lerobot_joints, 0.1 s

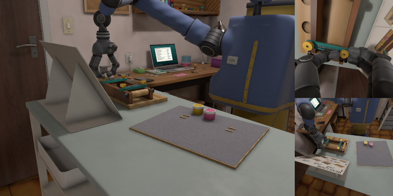R joints 135 45 -131 105 -77 27 136, 735 -366 93, 0 0 -100, 99 11 0, 21, tips 0 -22 159, 15 21 161, -15 21 161. Torso joints 452. Base. Camera 1281 591 319, -62 -73 -29, -76 64 0
{"j1.pos": 135.1, "j2.pos": 45.2, "j3.pos": -130.7, "j4.pos": 105.2, "j5.pos": -76.6, "j6.pos": 27.1, "j7.pos": 135.9, "grip.pos": 14, "thumb_x.pos": 0.0, "thumb_y.pos": -22.4, "thumb_z.pos": 158.7, "index_x.pos": 15.2, "index_y.pos": 21.1, "index_z.pos": 160.5, "middle_x.pos": -15.2, "middle_y.pos": 21.3, "middle_z.pos": 160.7, "t1.pos": 452.0, "forward.pos": 0.0, "left.pos": 0.0, "turn_left.pos": 0.0}

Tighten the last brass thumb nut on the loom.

{"j1.pos": 136.2, "j2.pos": 44.6, "j3.pos": -132.6, "j4.pos": 105.4, "j5.pos": -75.1, "j6.pos": 27.7, "j7.pos": 112.4, "grip.pos": 14, "thumb_x.pos": 0.0, "thumb_y.pos": -22.2, "thumb_z.pos": 158.7, "index_x.pos": 15.2, "index_y.pos": 21.2, "index_z.pos": 160.4, "middle_x.pos": -15.2, "middle_y.pos": 21.3, "middle_z.pos": 160.6, "t1.pos": 453.0, "forward.pos": 0.0, "left.pos": 0.0, "turn_left.pos": 0.0}
